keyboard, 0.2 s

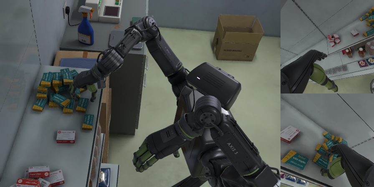R -143 1011 941, 0 100 -1, -99 0 11, 47, tips 15 16 125, 24 78 126, 6 78 126, -10 40 66, -22 39 59. L 111 832 561, 0 100 0, 98 0 22, 96, tips 15 12 123, 21 -106 124, 4 -106 125, -13 -107 122, -28 -104 102. Base. Camera 2302, 5 72 70, 100 -8 0

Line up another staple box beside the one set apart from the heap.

R> a1 f3 w4
